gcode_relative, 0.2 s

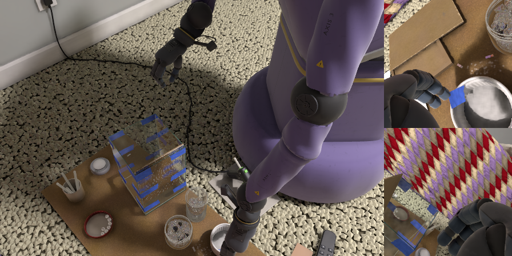R 518 46 342, 16 11 -98, 79 58 20, 22, tips 16 21 105, 26 59 106, 7 59 106. L 322 423 90, -29 -26 -92, -49 -79 38, 83, tips 17 11 104, 26 -92 107, 7 -92 107. Camera 457 747 942, -1 -65 -76, -100 2 0

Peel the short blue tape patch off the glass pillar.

T2 G91 G1 X0.8 Y1.2 Z0.1 A0.4 B-0.5 C0.0 S82.6
T2 M100 (index) 0.0 1.4 0.0
